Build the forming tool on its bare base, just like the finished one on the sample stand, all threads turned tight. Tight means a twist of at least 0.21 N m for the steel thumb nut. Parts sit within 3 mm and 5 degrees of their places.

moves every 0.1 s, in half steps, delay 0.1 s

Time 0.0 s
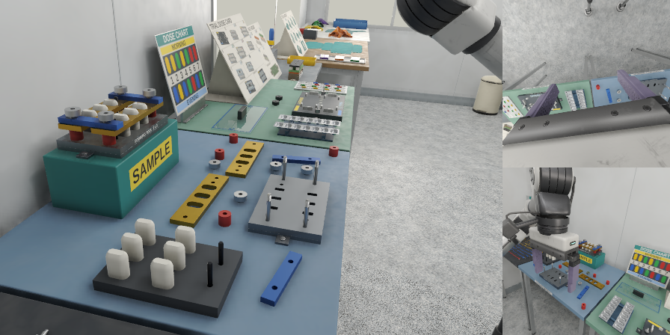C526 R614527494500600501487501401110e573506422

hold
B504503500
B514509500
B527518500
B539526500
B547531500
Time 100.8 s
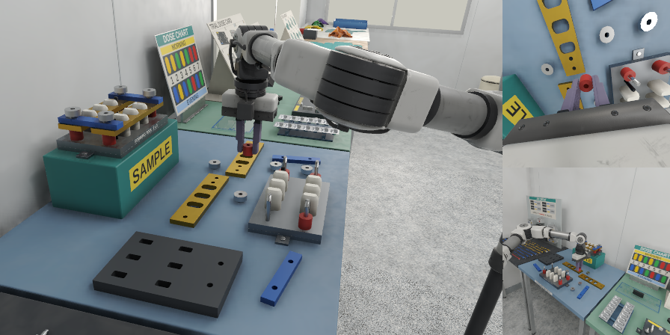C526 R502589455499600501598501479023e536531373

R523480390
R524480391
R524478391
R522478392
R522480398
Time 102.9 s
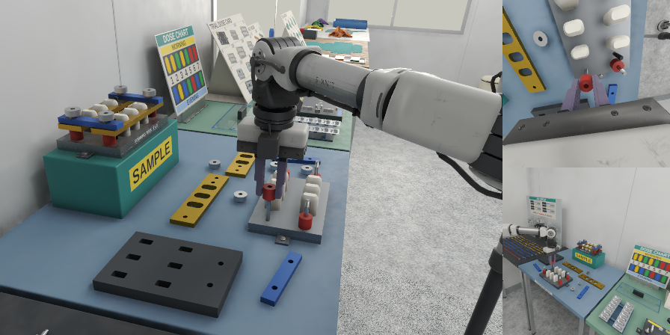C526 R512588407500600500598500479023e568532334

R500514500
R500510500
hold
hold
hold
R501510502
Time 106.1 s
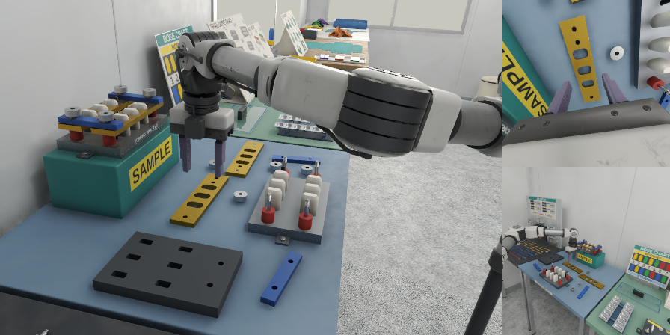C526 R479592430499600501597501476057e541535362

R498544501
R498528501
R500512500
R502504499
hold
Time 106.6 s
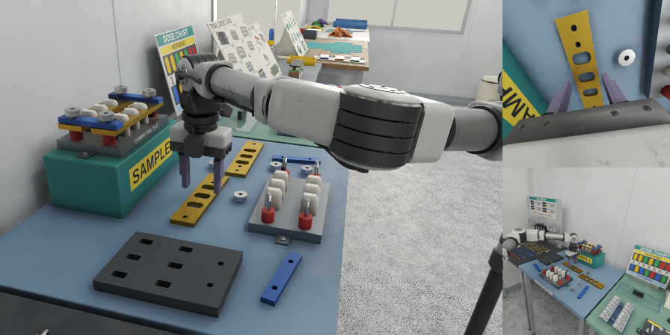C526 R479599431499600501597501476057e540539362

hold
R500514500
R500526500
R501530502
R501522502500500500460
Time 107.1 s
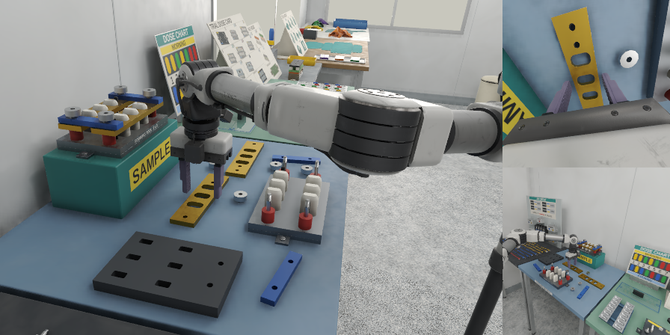C526 R479603430499600501597501476057e540541362

R500514500500500500460
R500506500500500500460
R500502500500500500460
R500502500500500500490
R500502500500500500490
R500502500500500500490
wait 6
R502488499
R508472499
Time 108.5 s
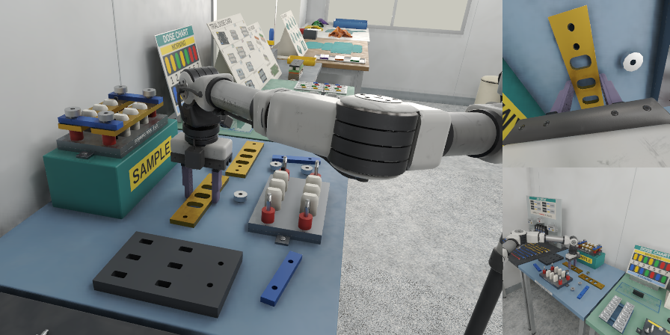C526 R479605431499600501597501476048e539542362

R533452498
R561440495
R581434491500498500500
R589436490
R592438491499496498500e541468457
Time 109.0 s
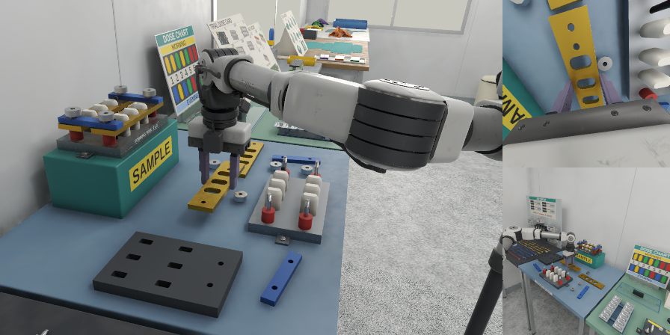C526 R490595430499600501597501476048e545536356

R590440494
R582446494
R572456494500498500500
R553478493
R535498497
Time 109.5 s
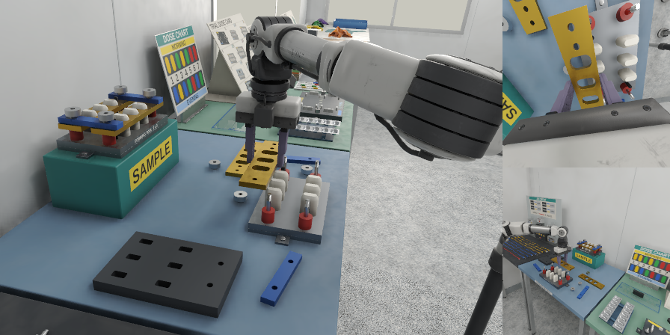C526 R512582428499600501598501478048e554528347

R518512498
R506516500
R500510500
hold
hold
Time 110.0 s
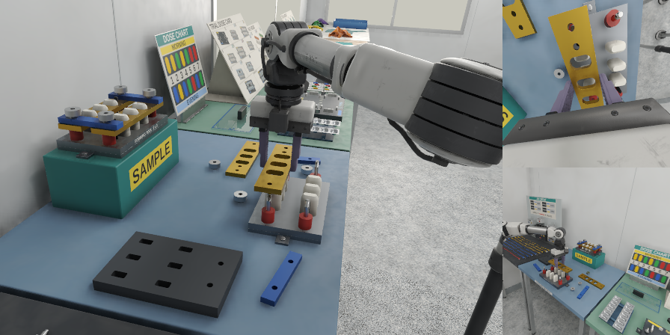C526 R517585427500600501598501479048e556529345

hold
R502502499
R502508499
R500514500
R500514500
R501514502
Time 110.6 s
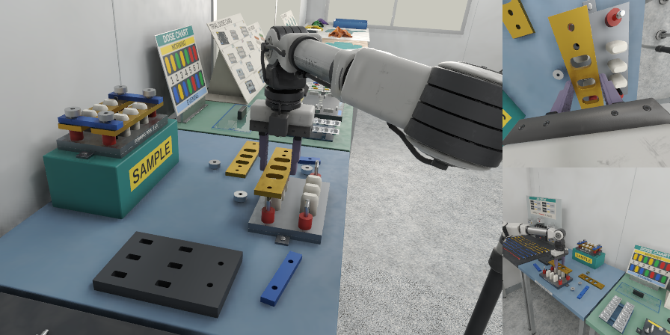C526 R517587427500600501598500479048e556530345

R498514501502500499500
R500508500
R501502497
R502498499501500502500
hold
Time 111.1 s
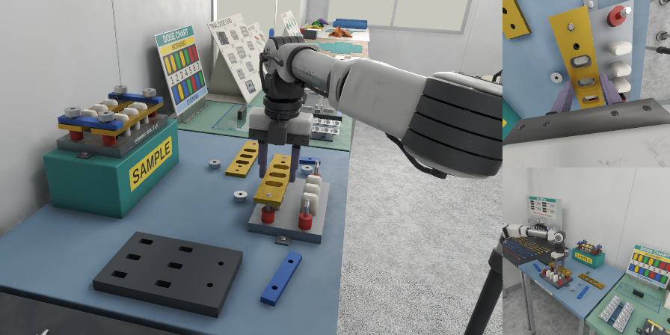C526 R517590427500600502598500479048e556532344

R501496502
hold
R499496503
R497496499
R499498498
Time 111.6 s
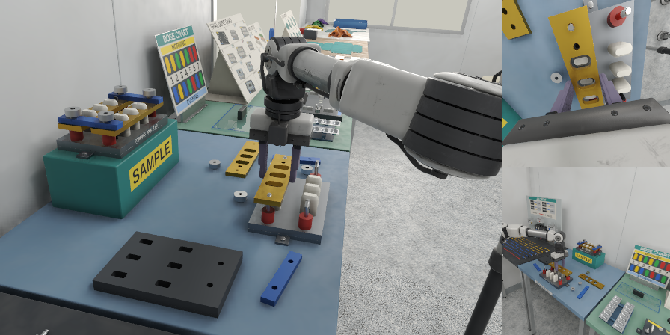C526 R517590428500600502598501479048e556532344

hold
R502498499
R500498500
R501498502
hold
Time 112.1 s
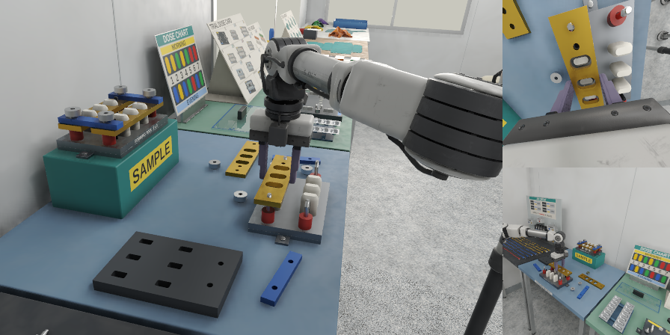C526 R517591427499600502598501479048e556532344

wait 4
R502496499
hold
hold
hold
R500506500
R500516500
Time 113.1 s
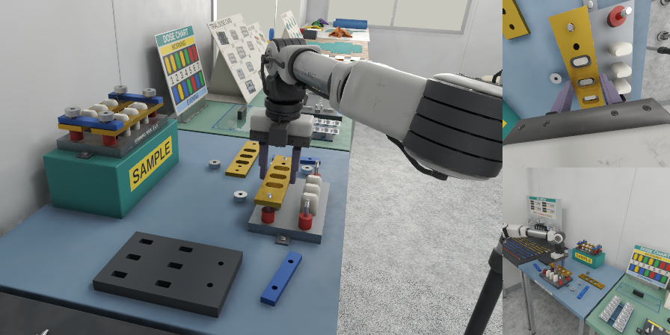C526 R517591427500600502598501479048e556532344

R500518500
R502514499
hold
hold
R500496500
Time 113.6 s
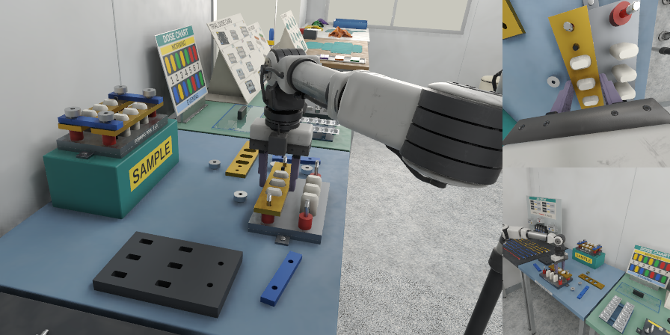C526 R517595427499600502598501479048e555534344

hold
R500500500500500500510
R500500500500500500509
hold
hold
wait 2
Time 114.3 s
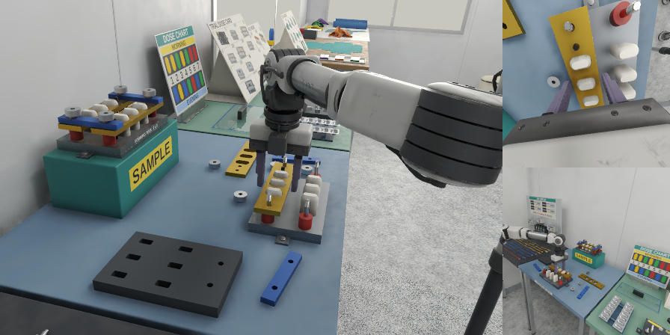C526 R517595427500600502598501479057e555534344

R500498500
R500484500
R499468504
R492452521
R487446544
R477462573
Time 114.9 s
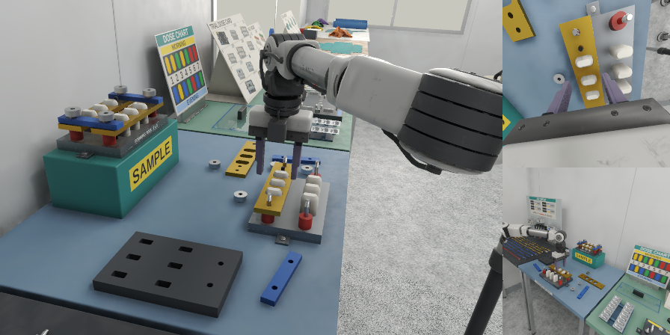C526 R516588430499600502598501479057e555531345

R471488593
R468504603
R468508603
R470506602
R470508602
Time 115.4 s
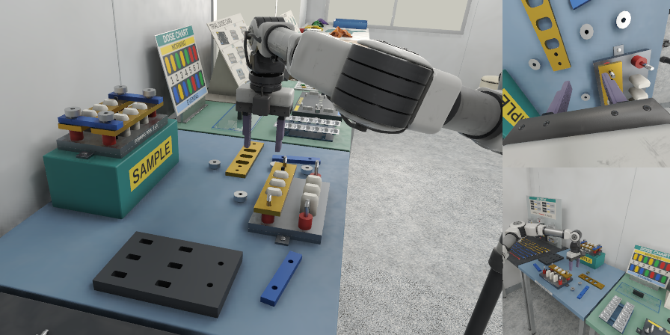C526 R509585455500600502598500479057e541528366

R469508600498500501500
R470512596
R475524579
R482536561
R489548537
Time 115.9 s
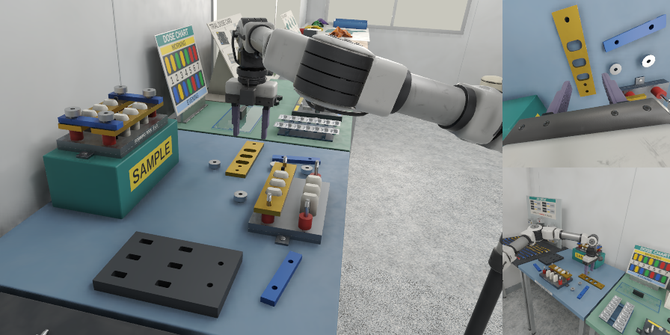C526 R502589479500600501598500479057e531530391

R494552519
R497542505
R499528503
hold
R500504500
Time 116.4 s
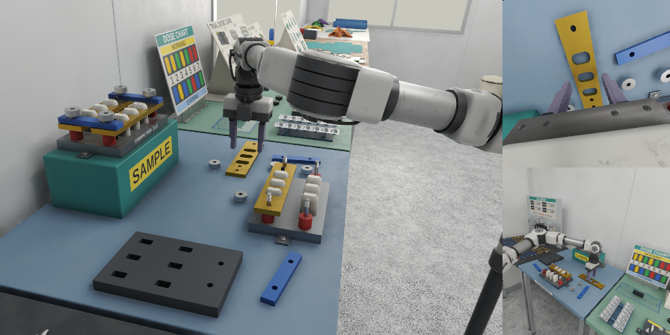C526 R500599483500600501598501479057e529536396

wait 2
R500514500
R500526500
R500530500
R500522500500500500460
R500514500500500500460
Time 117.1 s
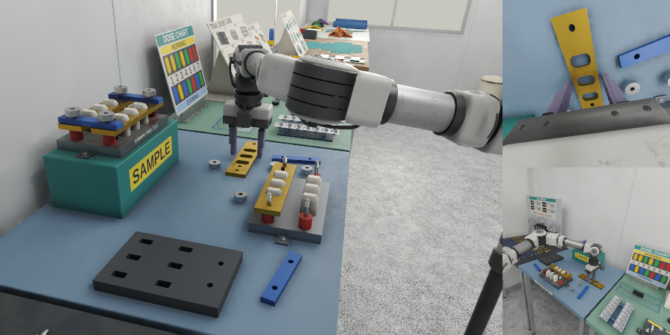C526 R500604483500600501598501479057e529538396

R500506500500500500460
hold
R500500500500500500460
R500500500500500500490
R500500500500500500490
R500500500500500500490
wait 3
R500486500
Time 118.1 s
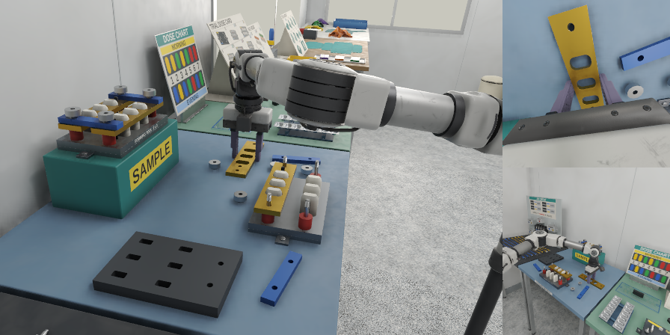C526 R500605483500600501598501479048e529539396

R503468497
R511438482
R521418462
R533426439
R544446423
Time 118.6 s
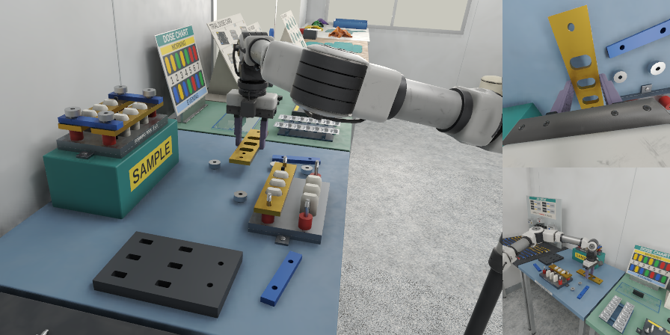C526 R503593477499600501598501479048e530534392

R549458412
R551460410
R551462410
R551464410
R553464409
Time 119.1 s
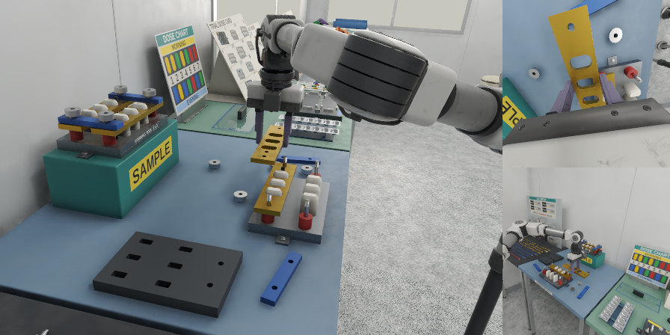C526 R516584455499600501598501479048e540526369

R553462409
R551462410
R549466412
R544482421
R538502435
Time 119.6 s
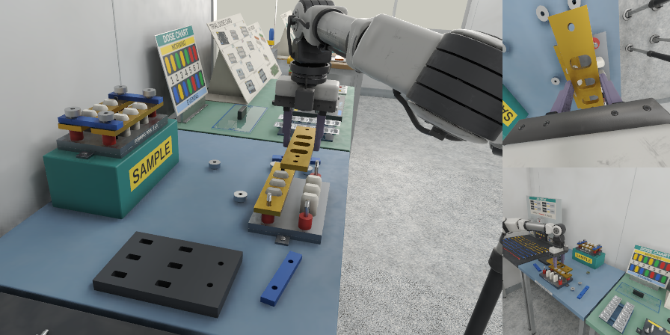C526 R529576432499600501598501479048e556523347

R526526458
R514540479
R506538492
R501526497
hold
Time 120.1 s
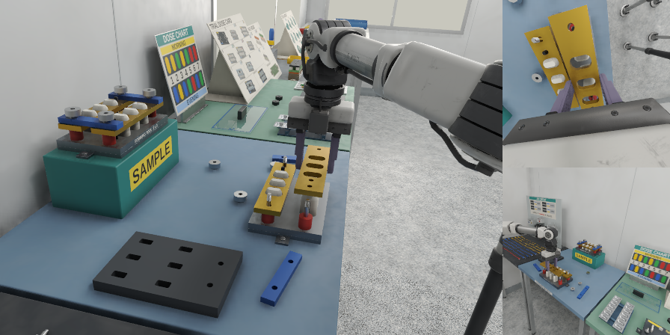C526 R534584424500600501598500479048e564528338

R500500500
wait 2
R500502500
R500508500
R500514500
R501516502
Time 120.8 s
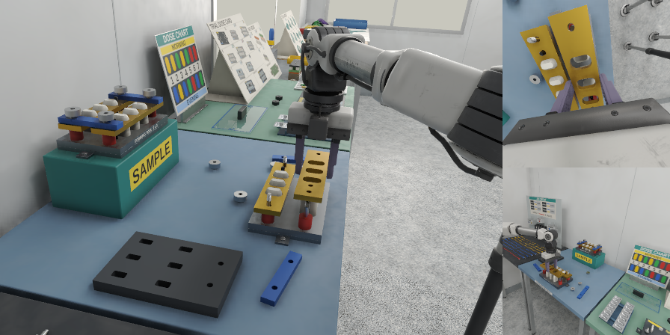C526 R534586424500600500598500479048e564529338

R500514500
R498512501
R499508498
R501502497
R504498499
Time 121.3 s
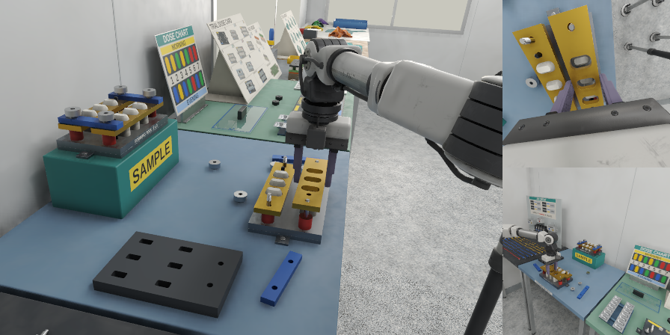C526 R534590424500600501598500479048e563531338

R504496501
R501496504
hold
R498496501
hold
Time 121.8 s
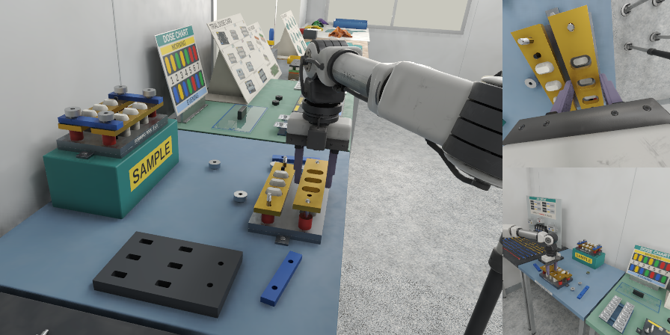C526 R534591424500600500598500479048e563531338

R499496498
R501498497
R502498499
R501500502
hold
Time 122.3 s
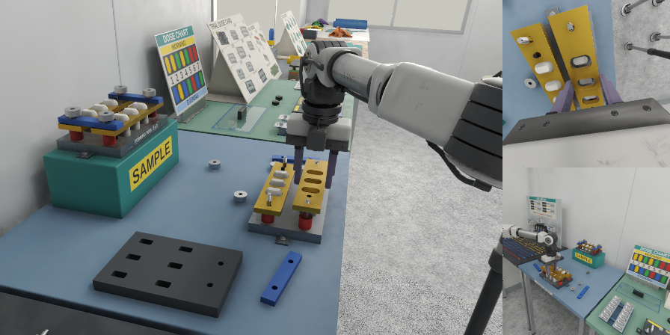C526 R534591424500600501598500479048e564531337

hold
hold
R502506499
R502516499
R502518499
R500514500
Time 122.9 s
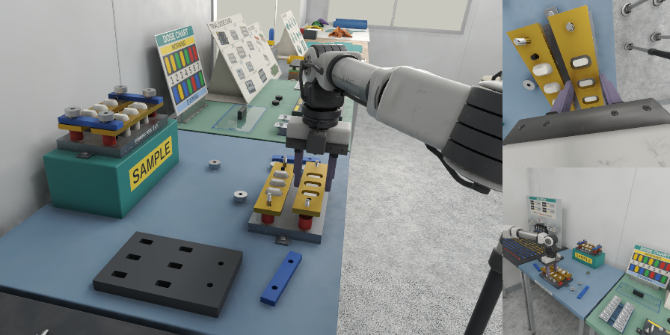C526 R534593424500600501598500479048e563532337

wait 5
R500500500500500500510
R500500500500500500509
hold
hold
hold
hold
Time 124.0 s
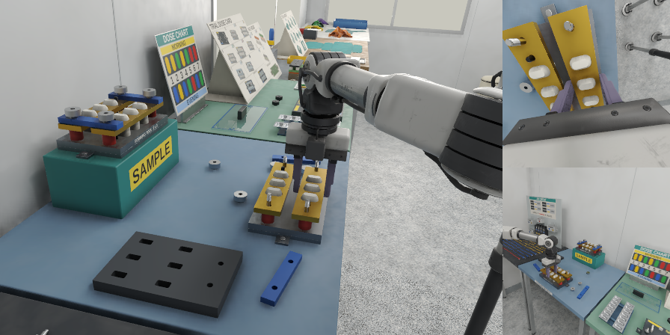C526 R534596424500600501598500479048e563533337

hold
hold
R500492500
R500478500
R501452502500502500500
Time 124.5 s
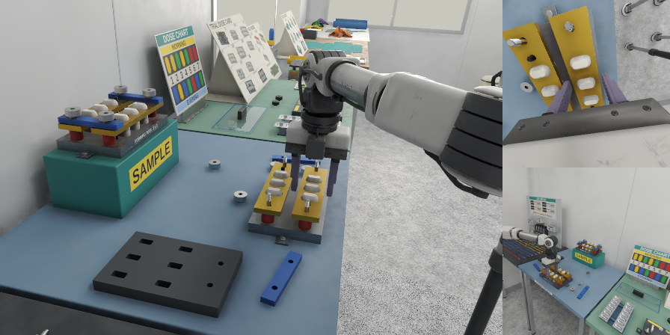C526 R534594424500600501598500479057e563533337

R501426508500506500500
R499424528500518500477
R497448556500536500500
R497478581500554500500
R494500599500568500500
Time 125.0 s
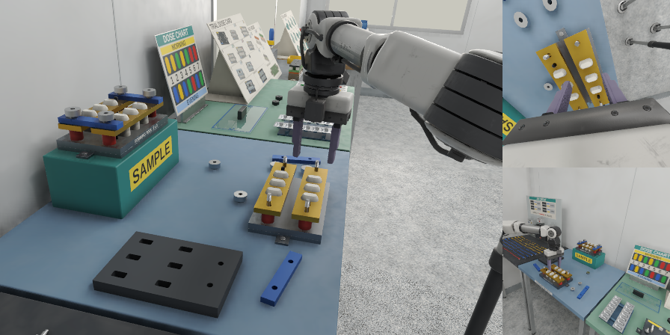C526 R534579432500600501592500461056e560527342

R495514607500572500500
R495518609500574500500
R498518610502574499500
R498516610503574501500
R497518606501572502500
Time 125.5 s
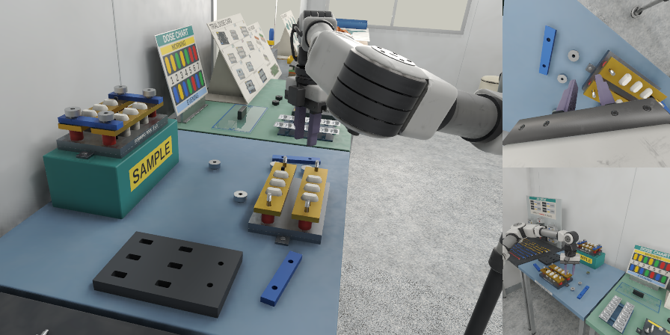C526 R533583460501600501549500413034e540530366

R497518600500568500500
R496526583502558499500
R497538562503542501500
R498550539501528502500
R501556523500516500500
